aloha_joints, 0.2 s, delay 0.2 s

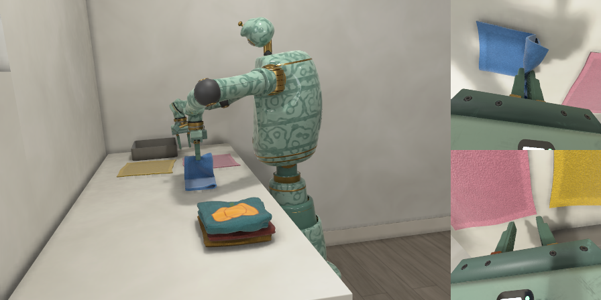R joints 70 32 -71 82 108 -117 -19, 520 -205 875, -8 -4 -100, 97 23 -9, 40. L joints 95 50 -107 124 -128 89 60, 383 200 908, 0 -1 -100, 18 -98 1, 7. Torso joints 332. Base. Camera 102 1774 1282, 10 -97 -22, -99 -9 -6
[1.658, 0.875, -1.868, 2.163, -2.233, 1.555, 1.045, 0.07, 1.223, 0.565, -1.242, 1.435, 1.882, -2.034, -0.324, 0.36, 0.332, 0.000, 0.000, 0.000]

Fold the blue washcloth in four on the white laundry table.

[1.589, 1.107, -1.846, 2.196, -2.179, 1.372, 0.911, 0.04, 1.223, 0.565, -1.243, 1.434, 1.882, -2.034, -0.324, 0.36, 0.332, 0.000, 0.000, 0.000]
